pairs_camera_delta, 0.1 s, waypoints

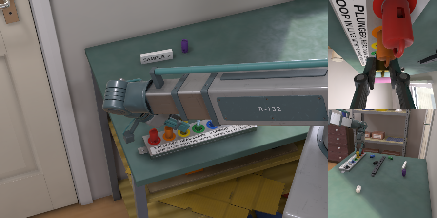R 44 37 1453, 66 28 70, -46 -58 67, 21. Base. Camera 1059, -5 -74 -67

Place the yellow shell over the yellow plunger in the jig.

position x=+0 y=+6 z=+5 rotation rx=-0.1 ry=-0.1 rz=+0.1 grip=-21 | base forward=+0 left=+0 turn_left=+0.0
